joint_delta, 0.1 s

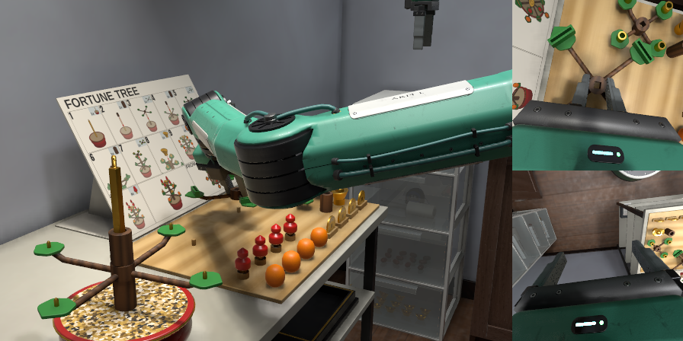R joints 155 75 -127 119 -64 106 -138, 410 -409 342, 0 0 -100, 0 100 0, 110. L joints 75 22 -80 72 -81 66 -48, 697 -2 63, -1 -54 -84, -100 3 -1, 27. Torso joints 581. Base. Camera 185 998 431, 41 -87 -28, -91 -42 -1

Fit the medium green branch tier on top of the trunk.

R500500500500500500501500 L513575504593482483596474 B500500500
